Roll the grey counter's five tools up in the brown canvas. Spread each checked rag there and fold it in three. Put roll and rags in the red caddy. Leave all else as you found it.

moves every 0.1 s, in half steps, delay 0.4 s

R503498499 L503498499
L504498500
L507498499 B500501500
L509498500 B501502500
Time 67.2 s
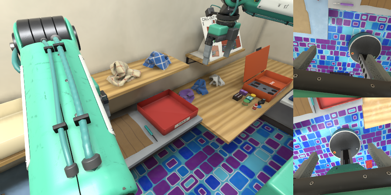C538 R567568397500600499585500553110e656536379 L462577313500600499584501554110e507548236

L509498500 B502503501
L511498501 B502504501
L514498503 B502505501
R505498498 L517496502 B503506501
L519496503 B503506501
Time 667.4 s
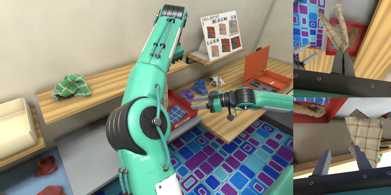C538 R556629403417544535461500408050e692621379 L519582400497597525440478577002e496558301

hold
hold
hold
hold
hold
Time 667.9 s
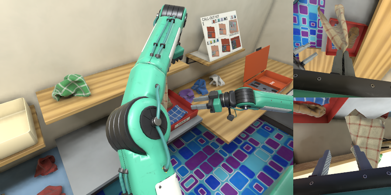C538 R556629403417544535461500408050e692621379 L519582400497597525440478577002e496558301

hold
hold
hold
hold
hold
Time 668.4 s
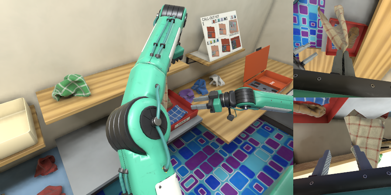C538 R556629403417544535461500408050e692621379 L519582400497597525440478577002e496558301

hold
hold
hold
hold
hold
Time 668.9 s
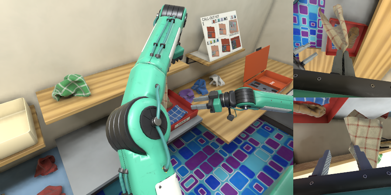C538 R556629403417544535461500408050e692621379 L519582400497597525440478577002e496558301

hold
hold
hold
hold
hold
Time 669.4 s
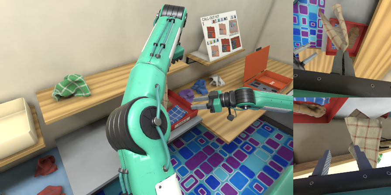C538 R556629403417544535461500408050e692621379 L519582400497597525440478577002e496558301

hold
hold
hold
hold
hold
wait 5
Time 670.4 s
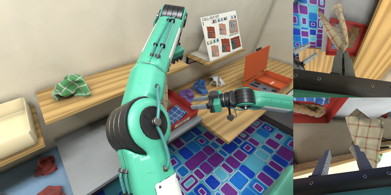C538 R556629403417544535461500408050e692621379 L519582400497597525440478577002e496558301

hold
hold
hold
hold
hold
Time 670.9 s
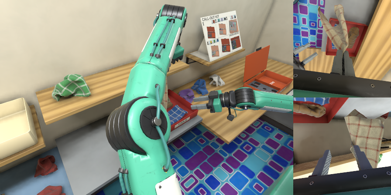C538 R556629403417544535461500408050e692621379 L519582400497597525440478577002e496558301

hold
R497498496500498500492
R496496498
R490492502499496497500e492488507
R483488502499492497500e484490514
R476486503499490497500e479492518
R472486506499488497500
R471482507501488498500
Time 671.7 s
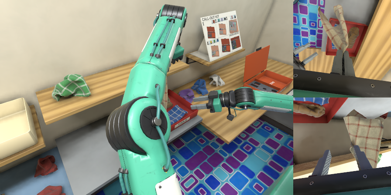C538 R556629403417544534462500408050e692621379 L519582400497597525440478577002e496558301

R472482506499488497500
R472482506499488497500
R472484506501486498496
R472486506499488497500
R475488505499490497500
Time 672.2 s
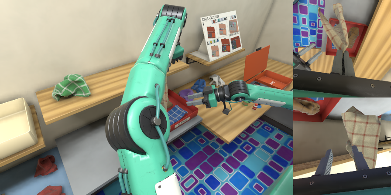C538 R548625405415547525472500404042e684618385 L519582400497597525440478577002e496558301

R477494501500490500500
R479502500500490500500
R480506499501492498500
R480508499501494498500
R480510499499494497500 L500498496
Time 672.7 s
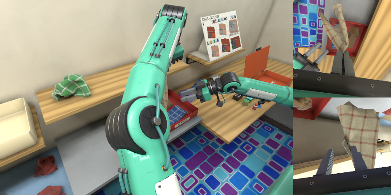C538 R542622407414549515482500402038e678617389 L519582400497597525440478577002e496558301

R481508497498492499500
R486506497500494500500
R488504498501496498500
R491502495
R496500495500498500500
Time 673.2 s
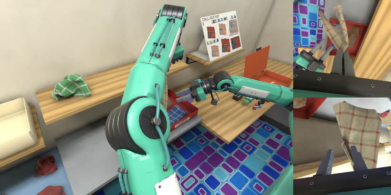C538 R536624408414550508491500400038e672617393 L519582400497597525440478577002e496558301

R499500497
hold
hold
hold
hold
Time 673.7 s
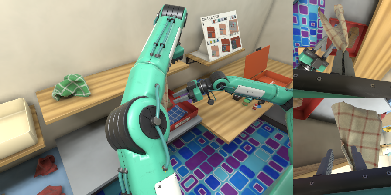C538 R533626408414551505494500400038e670618394 L519582400497597525440478577002e496558301

hold
hold
hold
hold
hold
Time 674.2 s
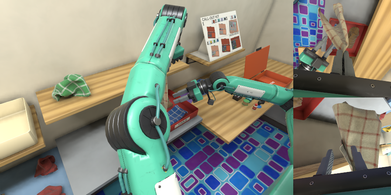C538 R533626408414550505494499400038e670618394 L519582400497597525440478577002e496558301

R495500497
R488504498
R482508500
R477510501502500501497
R475512500
R478512499
R479510500
R481508501500500500493
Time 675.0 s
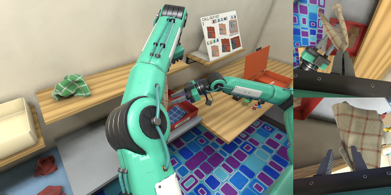C538 R530627409414550505494499400036e668618394 L519582400497597525440478577002e496558301

R487506500
R490504497
hold
hold
R502496496500500500490
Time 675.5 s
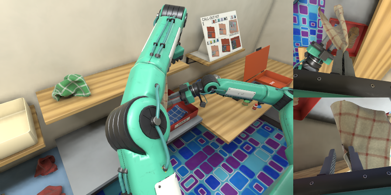C538 R524631410414550505494500400028e663619397 L519582400497597525440478577002e496558301

hold
R499498497
R497498496500500500491
hold
R499498497500500500497
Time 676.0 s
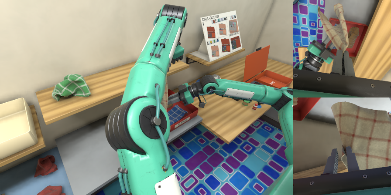C538 R524631410414550505494500400018e662619397 L519582400497597525440478577002e496558301

hold
R500498496500500500495
hold
hold
hold
